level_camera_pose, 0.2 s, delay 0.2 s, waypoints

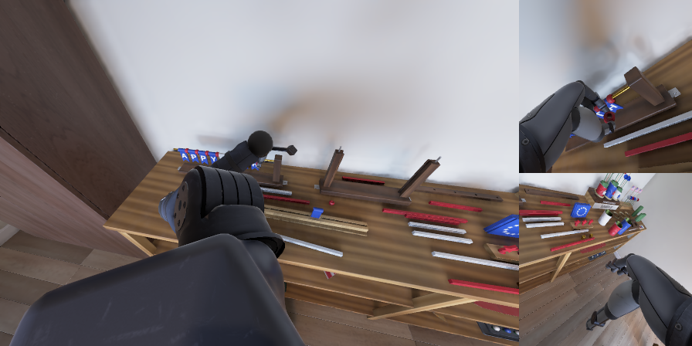R 502 311 -112, 0 100 0, 94 0 34, 96, tips 15 -12 123, 21 106 124, 4 106 125, -13 107 122, -28 104 102. L -3 482 527, -13 99 10, -6 9 -99, 9, tips 15 -29 124, 16 -61 125, 7 -45 63, -10 -42 56, -22 -41 51. Base. Head 70 46. Camera 1487, 0 72 70, 100 0 0
R625578222500600500594500534096t500500500i500500500m500500500r500500500l500500500 L499620382487599510494509401009t500500500i500500500m500500500r500500500l500500500 B500500500 E500500

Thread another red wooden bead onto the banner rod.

L471616391463592511492508401000t502483494i503516494l501500501 E499500
